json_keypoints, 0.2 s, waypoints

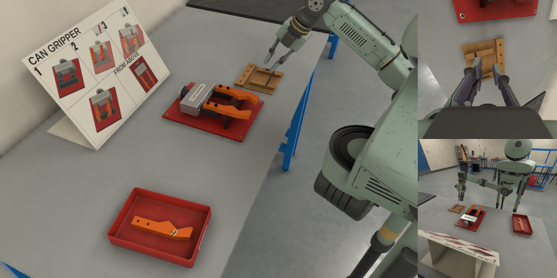R 623 -366 101, 43 11 -90, 90 6 44, 22. Base. Camera 185 507 712, 44 -55 -71, -79 -62 -2
{"arm": {"points": [570.9, -378.9, 208.6, 603.9, -367.3, 91.9, 641.3, -364.7, 110.2]}, "base": [0.0, 0.0, 0.000]}

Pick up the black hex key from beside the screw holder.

{"arm": {"points": [560.6, -410.2, 177.4, 600.7, -401.1, 62.8, 636.2, -393.6, 83.4]}}
